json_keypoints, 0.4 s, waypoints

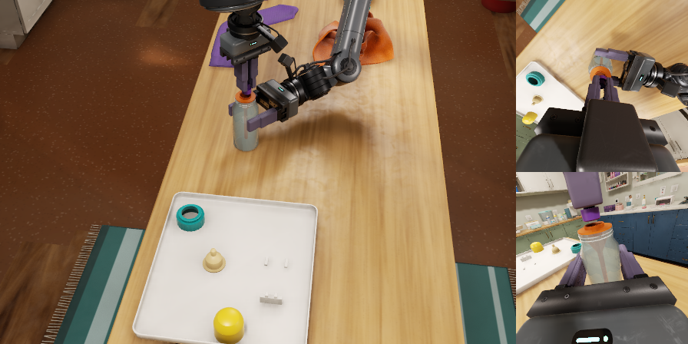R 402 15 85, 70 71 0, 71 -70 0, 58. L 395 7 172, 0 0 -100, -71 -70 0, 12. Camera 235 1058 947, 9 -71 -70, -99 -13 0
{"right": {"points": [317.1, -70.5, 84.4, 373.9, 42.1, 84.6, 429.2, -12.7, 84.7]}, "left": {"points": [395.1, 6.5, 292.3, 383.7, -4.3, 172.3, 406.2, 18.0, 172.3]}}

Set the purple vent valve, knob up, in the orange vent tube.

{"right": {"points": [317.1, -70.4, 84.5, 376.1, 40.1, 84.6, 427.2, -10.5, 84.6]}, "left": {"points": [396.2, 7.5, 290.9, 386.5, -2.1, 170.9, 405.9, 17.5, 170.9]}}
